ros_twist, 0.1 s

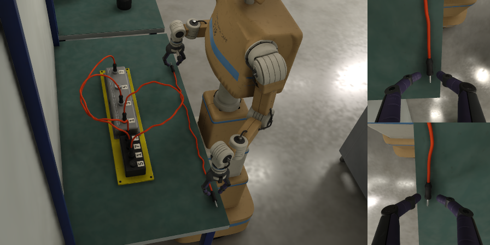R 175 -335 50, -1 -10 -99, 100 -2 0, 32, tips 0 -24 146, 0 24 146. L 186 429 49, 0 10 -99, -100 2 0, 31, tips 0 24 146, 0 -23 146. Base. Camera 653 1211 1501, -23 -61 -76, -96 25 9

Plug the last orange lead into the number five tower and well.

right_twist: {linear: {x: -0.005, y: -0.010, z: -0.074}, angular: {x: 0.00, y: 0.00, z: 0.00}}
right_gripper: {position: 0.032}
right_thumb: {thumb_x: 0.000, thumb_y: 0.000, thumb_z: 0.000}
right_index: {index_x: 0.000, index_y: 0.000, index_z: 0.000}
left_twist: {linear: {x: -0.016, y: -0.006, z: -0.074}, angular: {x: 0.00, y: 0.00, z: 0.00}}
left_gripper: {position: 0.031}
left_thumb: {thumb_x: 0.000, thumb_y: 0.000, thumb_z: 0.000}
left_index: {index_x: 0.000, index_y: 0.000, index_z: 0.000}
cmd_vel: {linear: {x: 0.000, y: 0.000}, angular: {z: 0.00}}
